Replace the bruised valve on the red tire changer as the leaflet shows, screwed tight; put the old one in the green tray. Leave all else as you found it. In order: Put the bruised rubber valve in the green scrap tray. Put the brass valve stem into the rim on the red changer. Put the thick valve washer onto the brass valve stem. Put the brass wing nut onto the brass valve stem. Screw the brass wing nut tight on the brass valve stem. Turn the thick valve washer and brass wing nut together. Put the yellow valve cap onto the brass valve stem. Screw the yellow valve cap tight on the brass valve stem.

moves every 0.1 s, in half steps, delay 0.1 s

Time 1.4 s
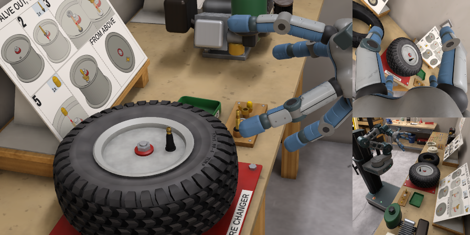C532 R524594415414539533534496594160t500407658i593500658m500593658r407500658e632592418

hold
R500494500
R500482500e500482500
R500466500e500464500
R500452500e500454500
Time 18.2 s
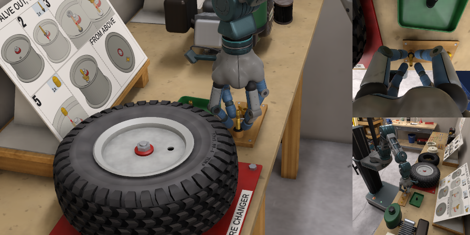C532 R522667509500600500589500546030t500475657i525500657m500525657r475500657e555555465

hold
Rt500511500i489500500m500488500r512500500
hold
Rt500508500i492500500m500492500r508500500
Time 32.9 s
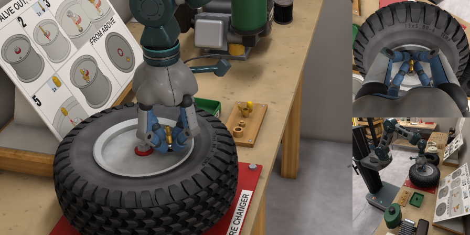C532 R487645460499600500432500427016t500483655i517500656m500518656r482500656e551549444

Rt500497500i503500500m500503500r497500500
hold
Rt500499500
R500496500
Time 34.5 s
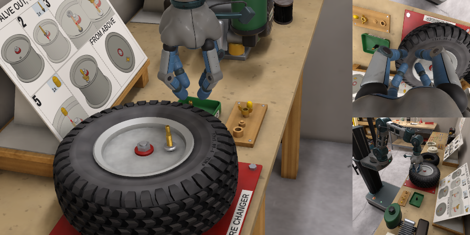C532 R501630484499600500421500439031t500475657i525500657m500525658r475500657e562546451

R558538600500522500500
R557550596500522500500
R554562593502524499500
R551570588502522499500
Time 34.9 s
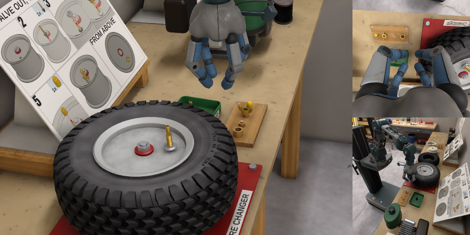C532 R513640505500600500412499453031t500475657i526500657m500525658r475500657e566548461

R548572584500522500500
R543564575500520500500
R536554563502516499500
R527540545502512499500
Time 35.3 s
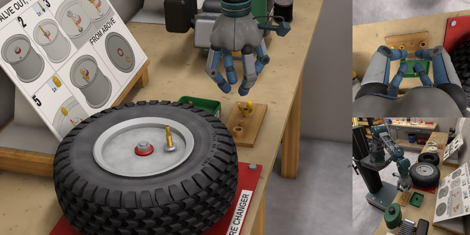C532 R523654522500600499405500467031t500475657i526500657m500525658r475500657e566554474

R519526530502508501500
R511514518502504501500
hold
hold
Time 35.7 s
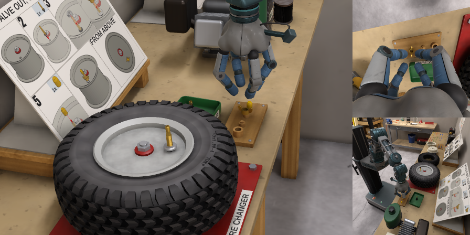C532 R527659528500600500404500472031t500475657i526500657m500525658r475500657e566557480

hold
hold
R498506501
R500514500500502500500
R499524498
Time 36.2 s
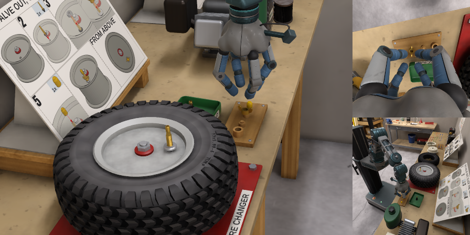C532 R527660528500600500404500472031t500475657i526500657m500525658r475500657e566557480

R499532498
R499540498498502501500
R501544498
R502538499
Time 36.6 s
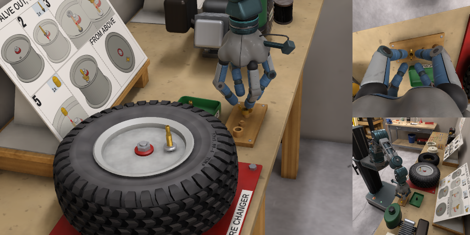C532 R526666527500600500404500473031t500475657i526500657m500525658r475500657e564560482

R500528500
R500516500
R499508498
hold
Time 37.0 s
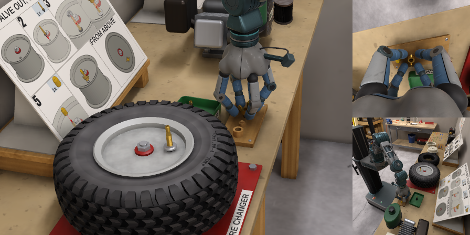C532 R527673527500600500403499474031t500475657i526500657m500525658r475500657e563562484

R500502500
hold
hold
Rt500505500i494500500m500495500r505500500
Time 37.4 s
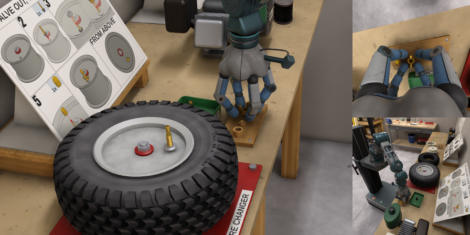C532 R527673527500600500404499474031t500475657i526500657m500525658r475500657e562563484

Rt500510500i489500500r510500500
Rt500507500i493500500m500495500r507500500
Rt500505500i495500500m500495500r505500500
Rt500499500i500500499m500495500r503500500
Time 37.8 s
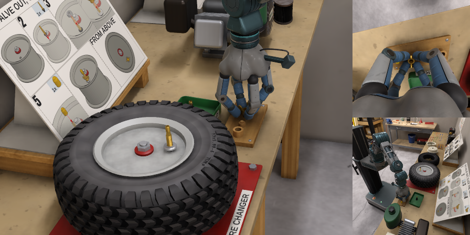C532 R527673527500600500403499474019t500482658i518500658m500520658r482500657e562563484

Rt500505497i491500496m500492496r508500496
Rt500516491i476500486m500478487r523500486
Rt500519490i472500483m500475484r527500483
R500498500t500518490i471500482m500475484r527500483
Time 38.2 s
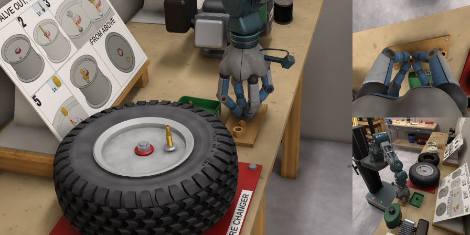C532 R527673527500600500404499474013t500484656i516500657m500516656r485500656e562563484

R499492498t500518489i471500481m500475483r527500482
R497486497500498500500i472500482
R492474488500488500500t500518490
R487460476500476500500r528500482
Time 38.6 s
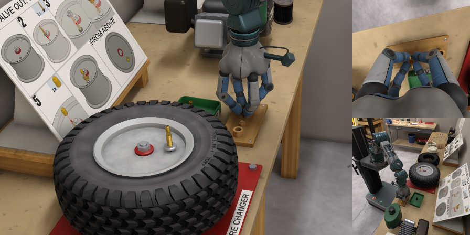C532 R526671527499600500404499472012t500485656i515500657m500516656r485500656e563562483

R479442462499462498500
R469430448499448498500
R459422432500434500500t500519489i470500480m500473482r530500480
R456418423500424500500t500522487i466500476m500469478r533500476
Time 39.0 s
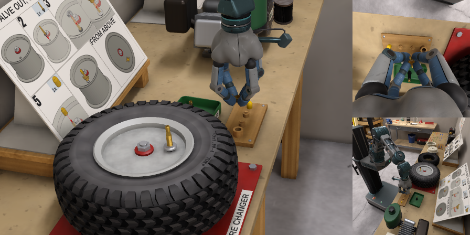C532 R521658518500600500418500443012t500485656i515500657m500516656r485500656e564556476

R455420417500418500500t500524484i463500472m500466474r536500472
R450424414499416498500t500525483i462500470m500464472r538500470
R446432409499416498500t500525484m500465473
R443442406498418501500
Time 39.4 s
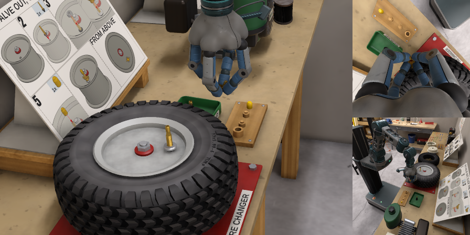C532 R511641500500600501465501406011t500485655i515500656m500515656r485500656e566549463

R442456402498418501500
R441466398499418498500
R441476396499418498500
R442482400498422501500
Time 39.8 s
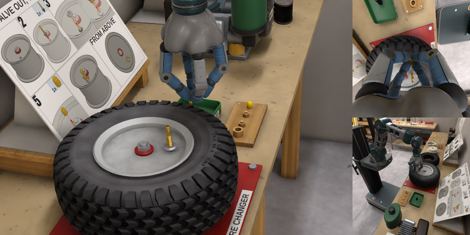C532 R498632478500600500526500403011t500485656i515500656m500515656r485500656e563547454

R450488414498434501500
R460490430500448500500
R472494452500464500500
R484494471498478501500
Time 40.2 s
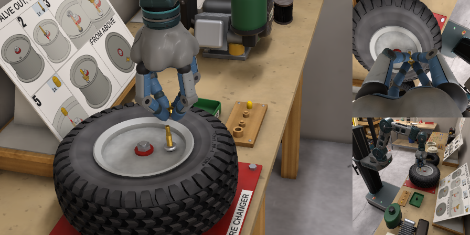C532 R488630461500600500566500425011t500485656i515500656m500515656r485500656e557548447

R492498488498490501500
hold
hold
hold
hold
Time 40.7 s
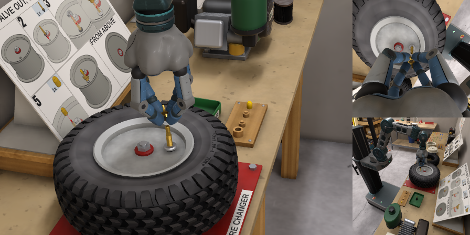C532 R486629458500600500571500429011t500485656i515500656m500515656r485500656e556548446

hold
R501502502500486500500
R502508506500470500500
R502514508501456502500
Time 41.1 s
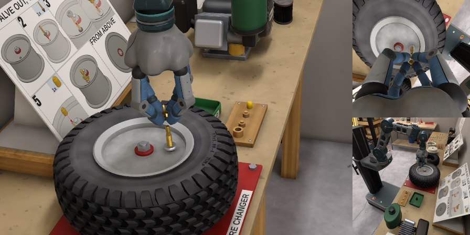C532 R487629459500600500573500432011t500485656i515500656m500515656r485500656e556548446

R503522510501452502500
R502526508500464500500
R501530504500482500500
R501532502
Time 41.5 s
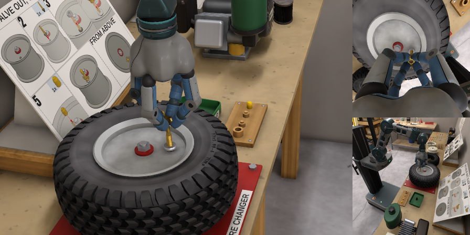C532 R487634460500600500590500457011t500485656i515500656m500515656r485500656e555549448

R500530500
R500530500
R500528500500506500500
R502524501500526500500
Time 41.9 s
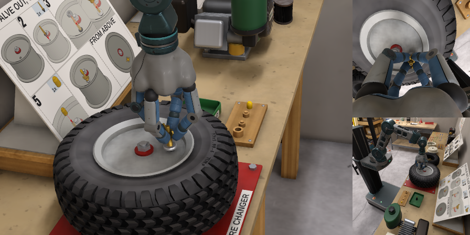C532 R487641460500600500591500460011t500485656i515500656m500515656r485500656e554550448

R502516499500550500500
R500508500500578500500
R498504501501598502500
R498504501500610500500
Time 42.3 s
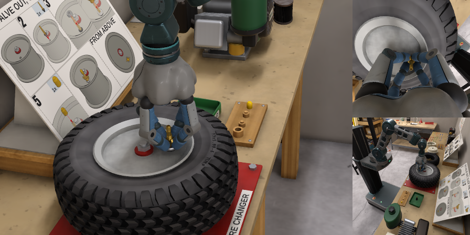C532 R487644460500600500572500431011t500485656i515500656m500515656r485500656e552551448

R500504500500614500500
R500504500500614500500
R500504500500614500500t500524485i462499470m500465474r538499469
R499504502500614500500e495500497
